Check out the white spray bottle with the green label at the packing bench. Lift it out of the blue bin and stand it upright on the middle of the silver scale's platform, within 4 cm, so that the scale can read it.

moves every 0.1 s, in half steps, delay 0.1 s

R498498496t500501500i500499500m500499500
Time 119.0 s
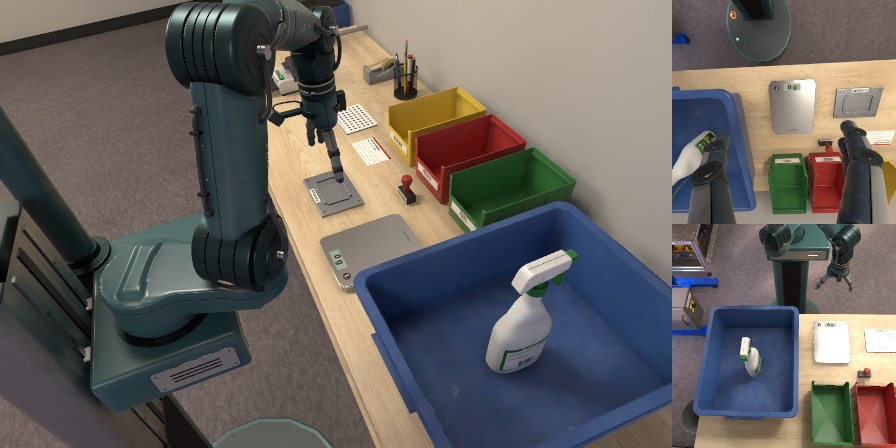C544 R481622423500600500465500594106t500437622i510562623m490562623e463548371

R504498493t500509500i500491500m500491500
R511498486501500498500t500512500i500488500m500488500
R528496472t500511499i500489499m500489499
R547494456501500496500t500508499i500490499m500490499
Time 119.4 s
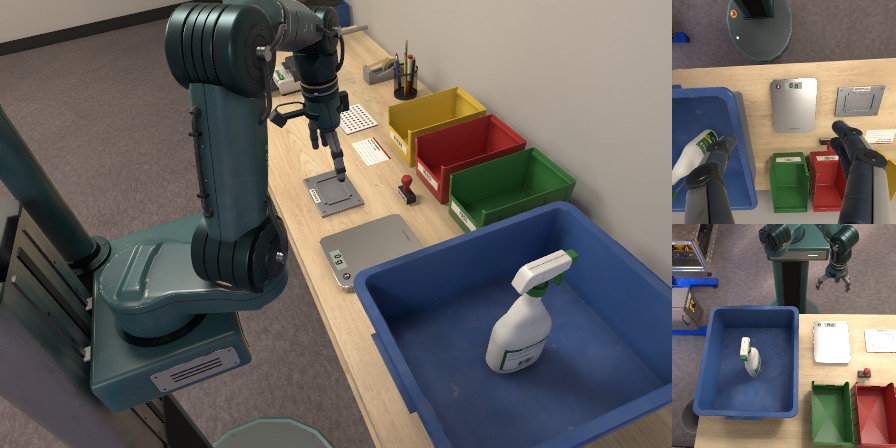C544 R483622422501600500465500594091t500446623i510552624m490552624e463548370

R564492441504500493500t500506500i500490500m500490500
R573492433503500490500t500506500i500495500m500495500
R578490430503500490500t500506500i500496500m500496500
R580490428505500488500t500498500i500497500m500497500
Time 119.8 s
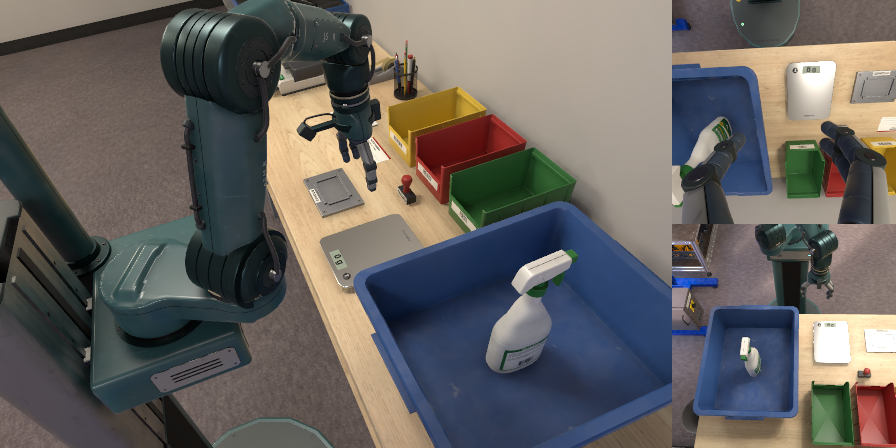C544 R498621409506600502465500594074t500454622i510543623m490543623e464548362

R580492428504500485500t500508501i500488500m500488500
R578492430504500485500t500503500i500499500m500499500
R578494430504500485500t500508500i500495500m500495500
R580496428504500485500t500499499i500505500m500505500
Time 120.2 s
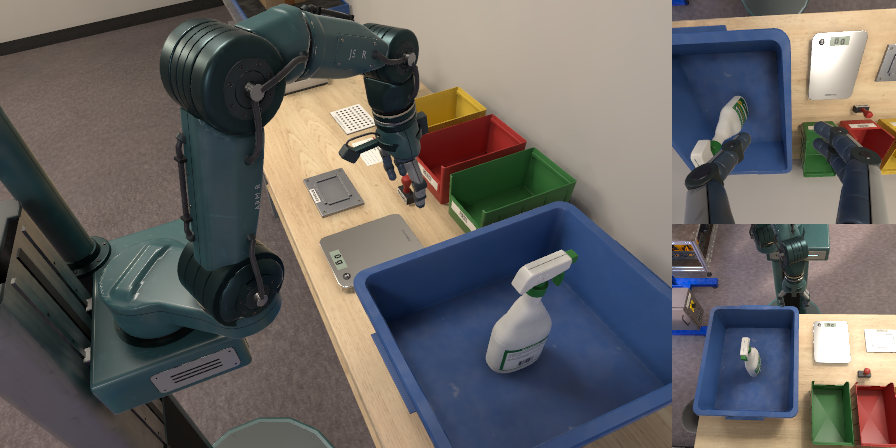C544 R516619394516599506465500594063t500459623i510537623m490537623e466547354

R580498428506500487500
R578500430506500487500i500504500m500504500
R578502430503500487500t500499500
R578504430503500487500
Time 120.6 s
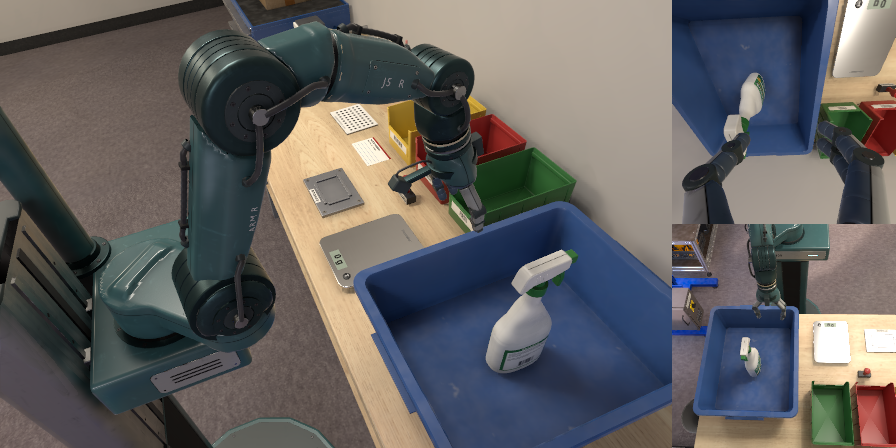C544 R535619378525596510465499594068t500458622i510540623m490540623e470549348

R573506436503500490500
R564508444502500491500
R547506456
R528502472501500496500
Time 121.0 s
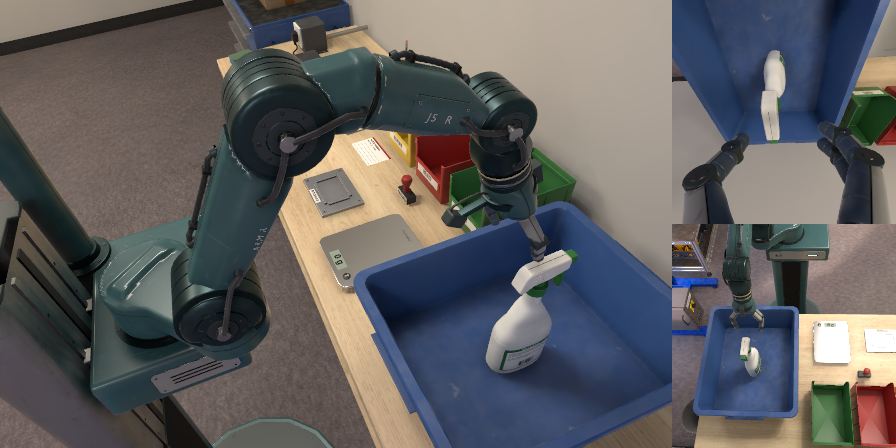C544 R551621365531594512464500593068t500458622i510541623m490541623e478552343

R513500487
hold
hold
R497500500
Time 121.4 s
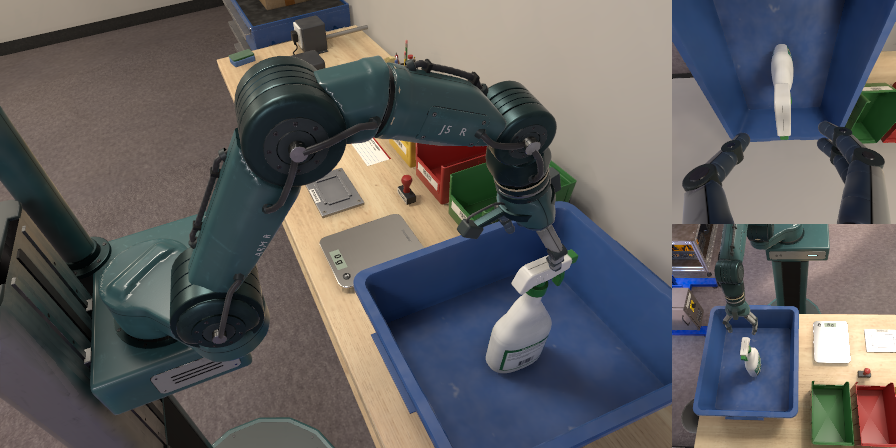C544 R554621362532594512464500593068t500458622i510541623m490541623e481554342

hold
hold
R496498499
hold
hold
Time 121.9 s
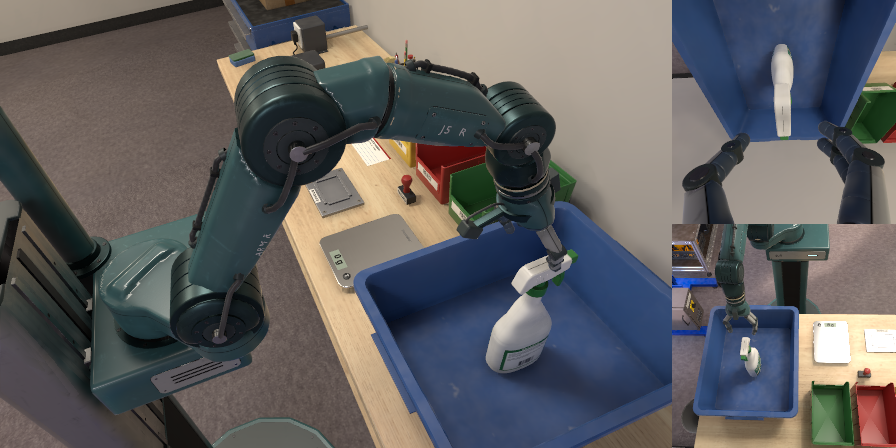C544 R554621362532594512464500593068t500458622i510541623m490541623e481554342

R497500500t500501500i500499500m500499500
R499506502t500506500i500495500m500495500
R502516501t500505500
R506532502i500495500m500495500
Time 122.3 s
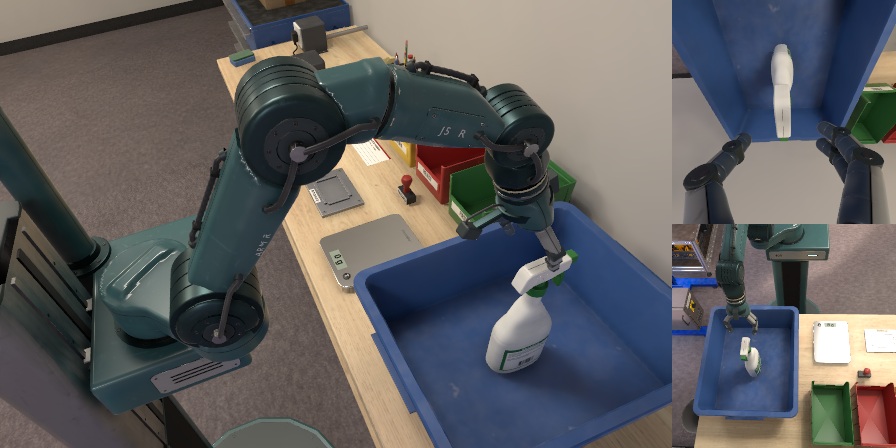C544 R554622363532594512464500593063t500461622i510538623m490538623e481554342

R510546503500502500500t500502500i500495500m500495500
R512550505i500495500m500495500
R513546506t500504500i500495500m500495500
R511538506t500505500i500495500m500495500
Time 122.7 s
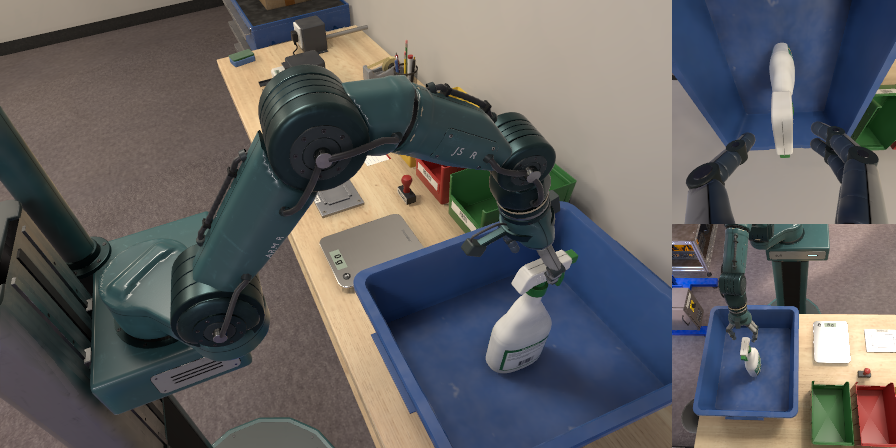C544 R557633363532594512465500594055t500464622i510533623m490533623e486557344

R507530504t500505500i500495500m500495500
R504522501t500505500i500495500m500495500
R503516503t500505500i500495500m500495500
R502508501t500505500i500495500m500495500
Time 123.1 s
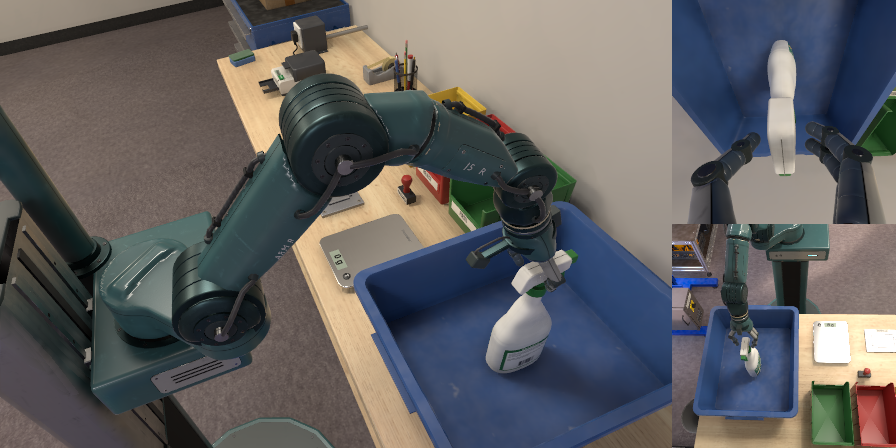C544 R559639364532594512465500594043t500470622i510527623m490527623e490560345

R498502499t500505500i500495500m500495500
Rt500505500i500495500m500495500
Rt500505500i500495500m500495500
Rt500505500i500495500m500495500
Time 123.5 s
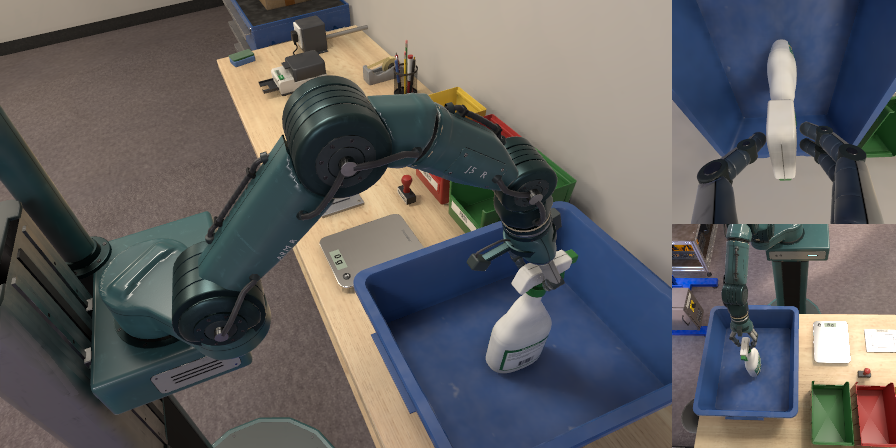C544 R559640364532594512465500594032t500475622i510522623m490522623e491561345

Rt500505500i500495500m500495500
Rt500505500i500495500m500495500
Rt500505500i500495500m500495500
Rt500500499i500497500m500497500
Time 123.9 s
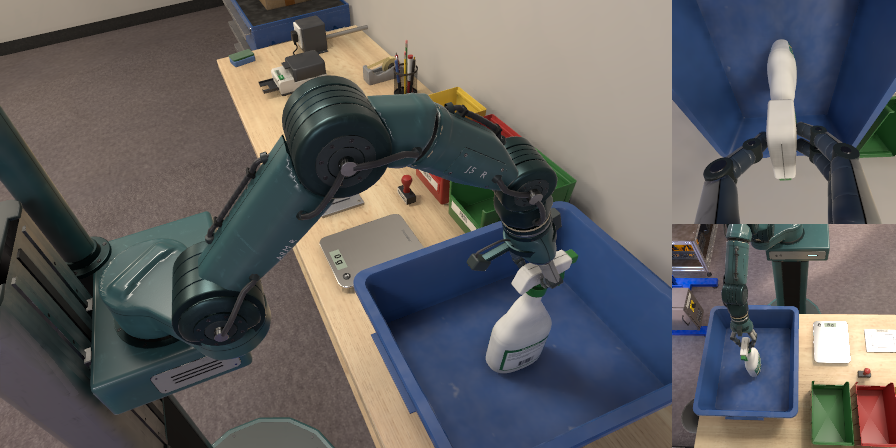C544 R559640364532594512465500594021t500481623i510516624m490516624e491561345

Rt500510496i500493497m500493497
Rt500519492i500486494m500486494
Rt500526487i500481491m500481491
Rt500525488
Ri500481492m500481492
R497496500
R497494500
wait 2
R496486499
R496476499
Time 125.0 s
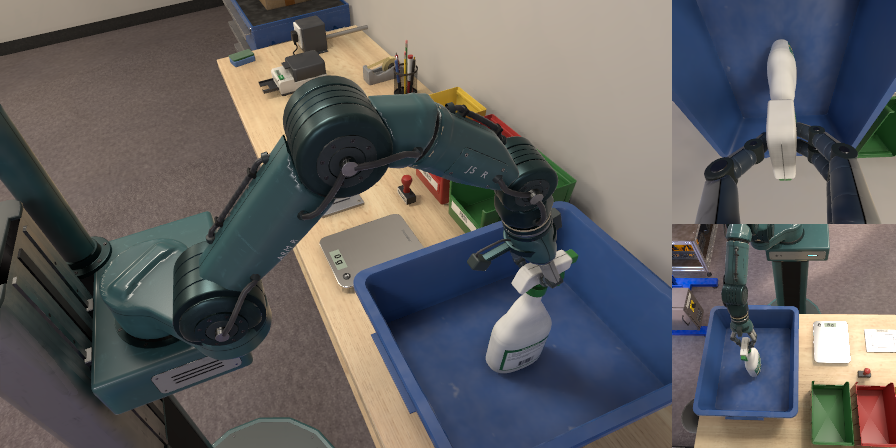C544 R559640364532594512465500594018t500482621i510515623m490515623e491561345

R497460500
R497444500
R496422499
R496408499
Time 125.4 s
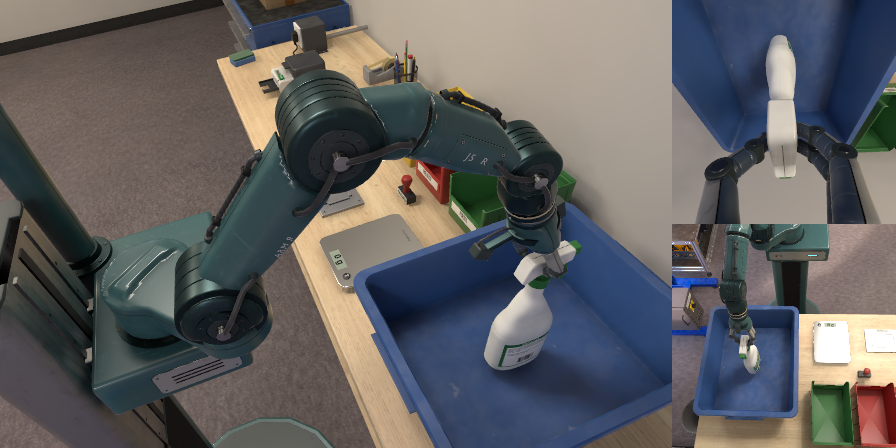C544 R559633364532594512465500594018t500483621i510515623m490515623e488558345

R494402501
R495400503
R488400511
R479406522
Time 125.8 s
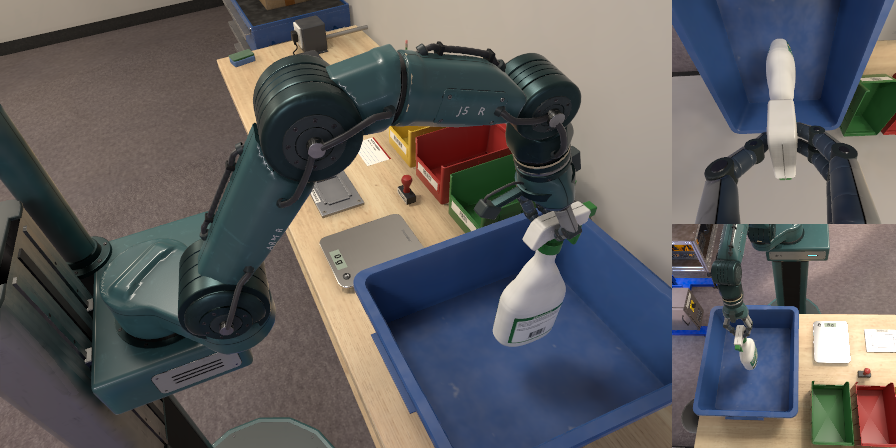C544 R559613365532594512465500594018t500483621i510515623m490515623e484554345

R466422539
R457440553
R456462554
R462482546
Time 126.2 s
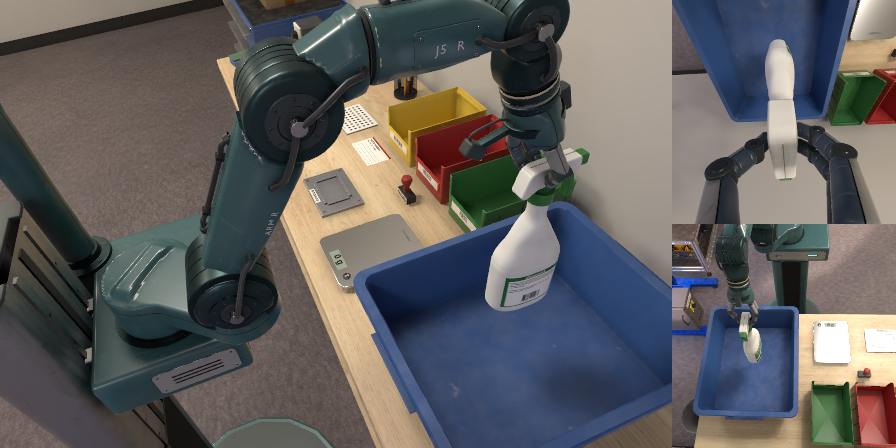C544 R553596372532594512465500594018t500483621i510515623m490515623e479551349

R473492530
R482494516
R491496505
hold
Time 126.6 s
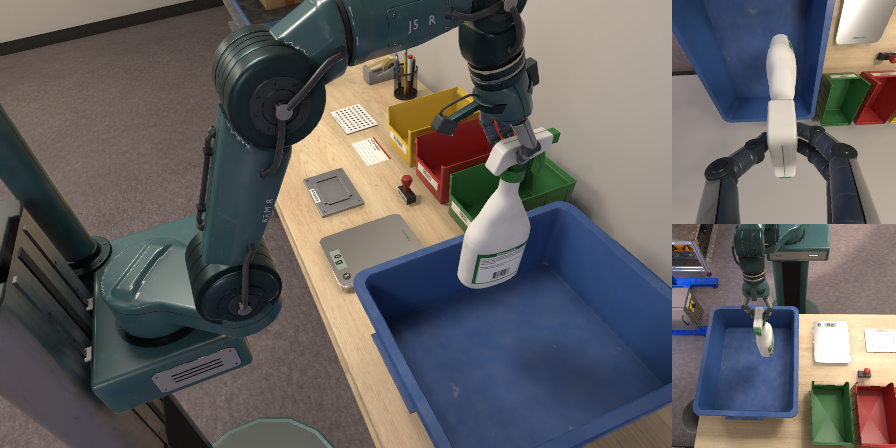C544 R547594380532594512465500594018t500483621i510515623m490515623e476550351

hold
hold
hold
hold
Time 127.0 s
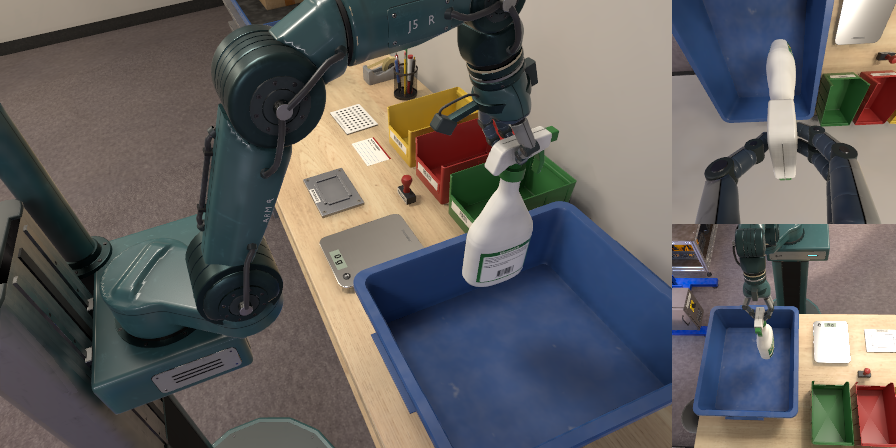C544 R547595380532594512465500594018t500483621i510515623m490515623e476550351

R494494498
hold
hold
R492496504e501504496
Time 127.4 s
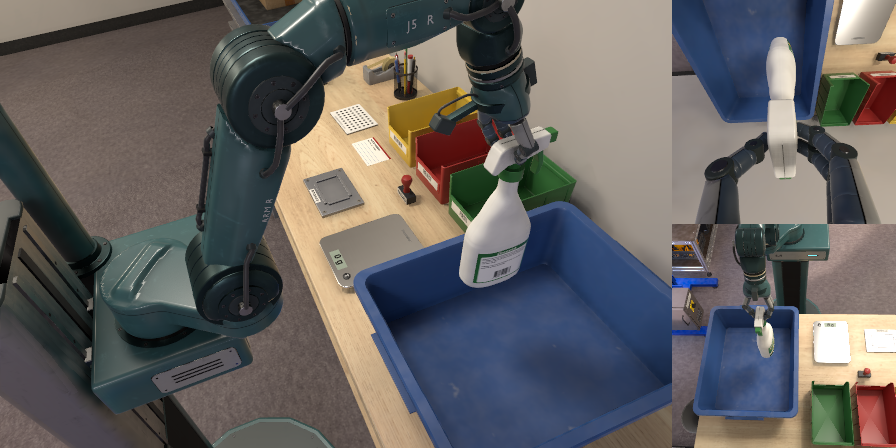C544 R547594380532594512465500594018t500483621i510515623m490515623e475550351

R486496511
R475494524
R466494539
R454494556
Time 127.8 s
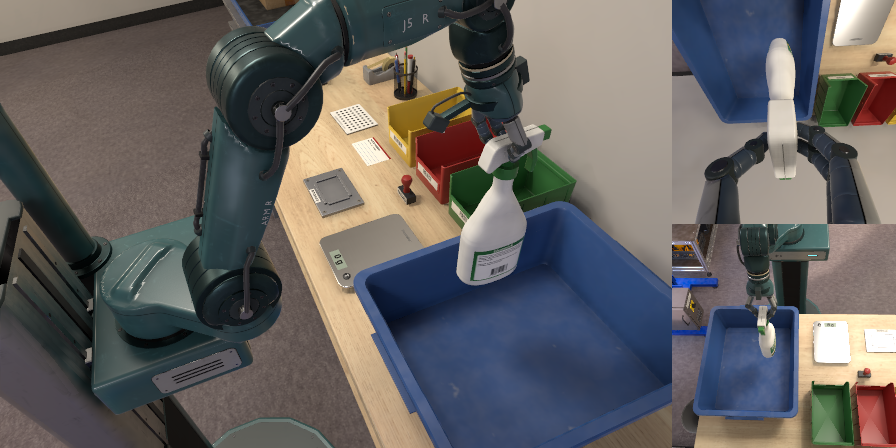C544 R544595383532594512465500594018t500483621i510515623m490515623e474549351

R444494568
R439494574
R437494577
R434494578
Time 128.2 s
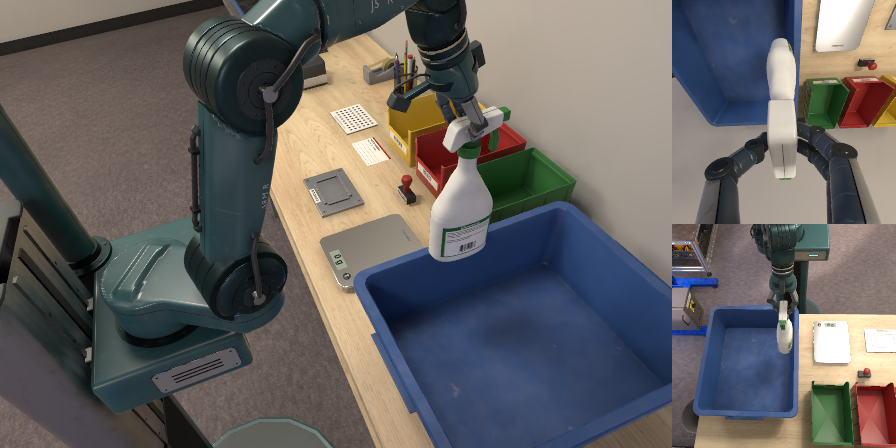C544 R534595398532594512465500594018t500483621i510515623m490515623e469548356

R434496578
R437500577
R438504576t500523489i500480491m500480491
R438516573
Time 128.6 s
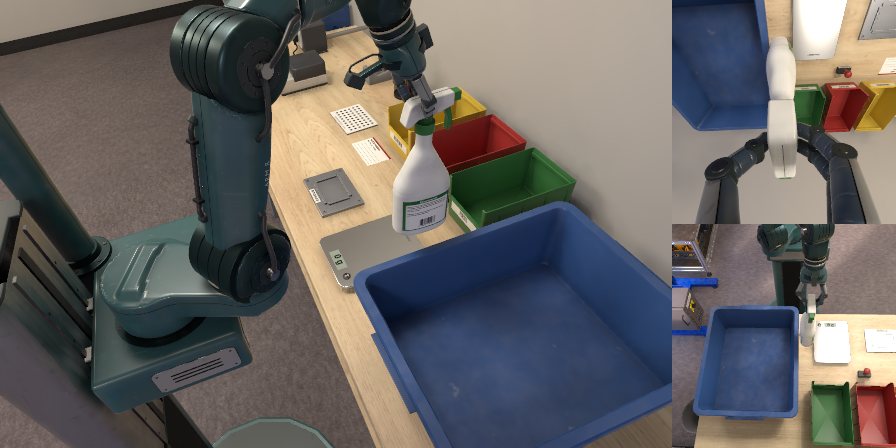C544 R520595416532594512465500594018t500483621i510515623m490515623e466547363

R441530568
R448548561
R454562553
R464576541
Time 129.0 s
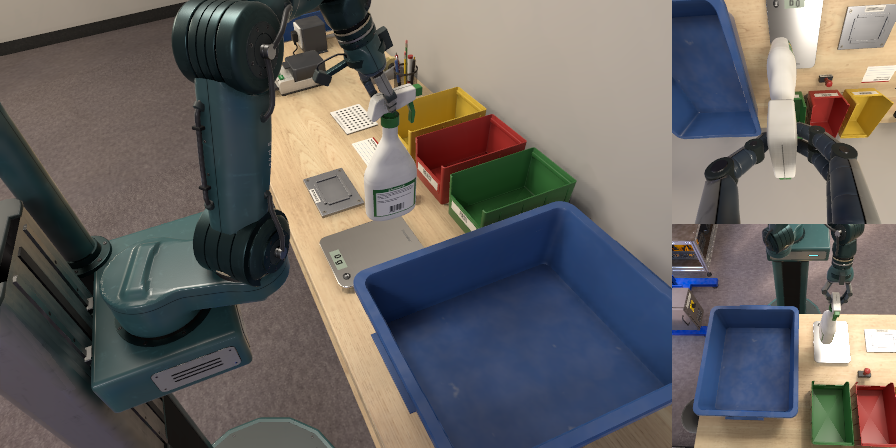C544 R507603432532594511465500594018t500483622i510515623m490515623e464548373

R474584525
R484584513
R489578504
R494564498
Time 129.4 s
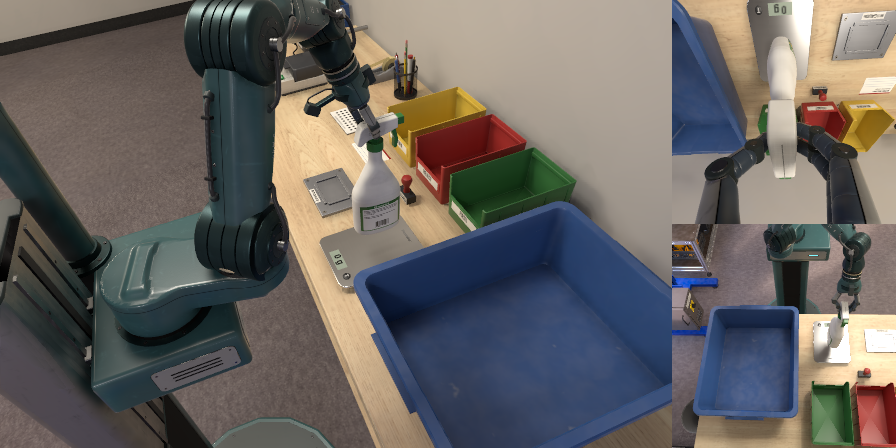C544 R502622439532594511465500594018t500483622i510515623m490515623e465551381

R495550496
R498534496
R498520496
R498512496
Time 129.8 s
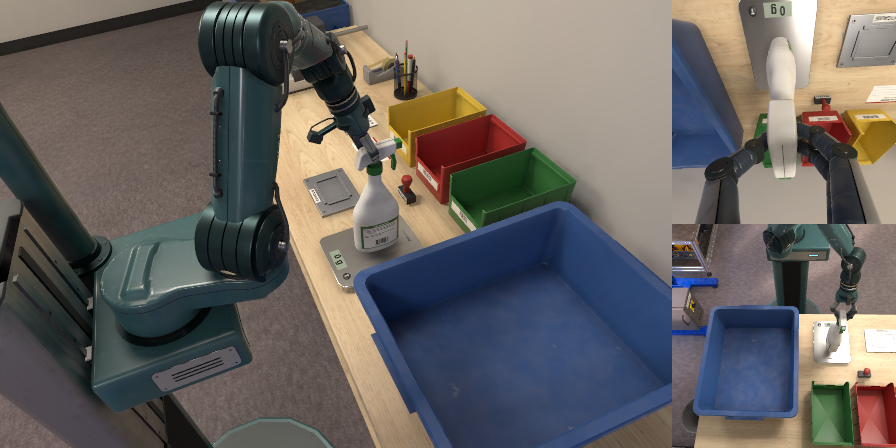C544 R501635440532594512465500594018t500483622i510515623m490515623e466553385

R498508496
R498502496
hold
hold
